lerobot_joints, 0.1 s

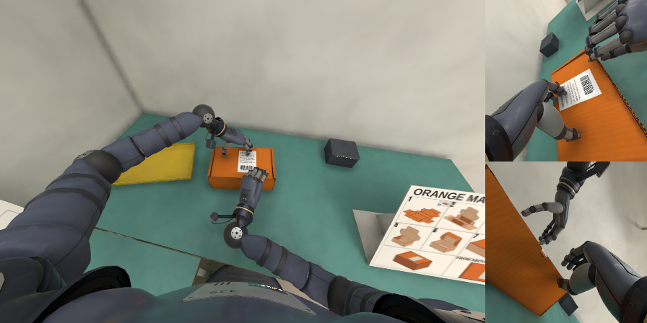R joints 8 7 -66 102 -83 -83 60, 460 -26 107, 74 -45 -49, 60 13 79, 24, tips 15 27 125, 21 66 126, 4 66 125, -12 66 121, -28 69 109. L joints 63 32 -70 84 84 -61 -36, 572 68 111, 5 4 -100, -21 98 3, 84, tips 15 0 124, 21 -95 125, 5 -102 126, -13 -95 122, -28 -96 107. Torso joints 725. Base. Head 5 52. Camera 125 4 629, 62 5 -78, 8 -100 0
{"right_j1.pos": 8.5, "right_j2.pos": 7.3, "right_j3.pos": -66.2, "right_j4.pos": 101.9, "right_j5.pos": -82.8, "right_j6.pos": -83.3, "right_j7.pos": 60.2, "right_grip.pos": 25, "right_thumb_x.pos": 15.1, "right_thumb_y.pos": 27.0, "right_thumb_z.pos": 124.5, "right_index_x.pos": 20.8, "right_index_y.pos": 66.4, "right_index_z.pos": 125.7, "right_middle_x.pos": 3.7, "right_middle_y.pos": 66.1, "right_middle_z.pos": 125.5, "right_ring_x.pos": -12.2, "right_ring_y.pos": 66.4, "right_ring_z.pos": 121.2, "right_little_x.pos": -27.7, "right_little_y.pos": 68.9, "right_little_z.pos": 109.2, "left_j1.pos": 63.4, "left_j2.pos": 32.0, "left_j3.pos": -69.6, "left_j4.pos": 84.2, "left_j5.pos": 84.1, "left_j6.pos": -61.1, "left_j7.pos": -35.6, "left_grip.pos": 87, "left_thumb_x.pos": 14.7, "left_thumb_y.pos": 0.5, "left_thumb_z.pos": 124.3, "left_index_x.pos": 21.1, "left_index_y.pos": -94.7, "left_index_z.pos": 124.9, "left_middle_x.pos": 5.0, "left_middle_y.pos": -102.1, "left_middle_z.pos": 126.3, "left_ring_x.pos": -12.5, "left_ring_y.pos": -95.1, "left_ring_z.pos": 121.8, "left_little_x.pos": -27.7, "left_little_y.pos": -96.1, "left_little_z.pos": 106.6, "t1.pos": 724.6, "forward.pos": 0.0, "left.pos": 0.0, "turn_left.pos": 0.0, "pan.pos": 4.6, "tilt.pos": 51.7}

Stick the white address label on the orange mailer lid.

{"right_j1.pos": 9.1, "right_j2.pos": 7.9, "right_j3.pos": -65.2, "right_j4.pos": 100.2, "right_j5.pos": -81.9, "right_j6.pos": -82.3, "right_j7.pos": 61.9, "right_grip.pos": 25, "right_thumb_x.pos": 15.2, "right_thumb_y.pos": 26.9, "right_thumb_z.pos": 124.5, "right_index_x.pos": 20.8, "right_index_y.pos": 66.4, "right_index_z.pos": 125.7, "right_middle_x.pos": 3.7, "right_middle_y.pos": 65.3, "right_middle_z.pos": 125.4, "right_ring_x.pos": -12.1, "right_ring_y.pos": 66.5, "right_ring_z.pos": 121.2, "right_little_x.pos": -27.7, "right_little_y.pos": 68.2, "right_little_z.pos": 109.2, "left_j1.pos": 62.9, "left_j2.pos": 31.0, "left_j3.pos": -69.9, "left_j4.pos": 81.7, "left_j5.pos": 83.9, "left_j6.pos": -60.7, "left_j7.pos": -37.1, "left_grip.pos": 84, "left_thumb_x.pos": 14.7, "left_thumb_y.pos": 0.4, "left_thumb_z.pos": 124.4, "left_index_x.pos": 21.1, "left_index_y.pos": -94.5, "left_index_z.pos": 124.9, "left_middle_x.pos": 4.0, "left_middle_y.pos": -96.1, "left_middle_z.pos": 125.3, "left_ring_x.pos": -12.5, "left_ring_y.pos": -95.3, "left_ring_z.pos": 121.8, "left_little_x.pos": -27.7, "left_little_y.pos": -96.2, "left_little_z.pos": 106.7, "t1.pos": 724.7, "forward.pos": 0.0, "left.pos": 0.0, "turn_left.pos": 0.0, "pan.pos": 4.6, "tilt.pos": 51.7}
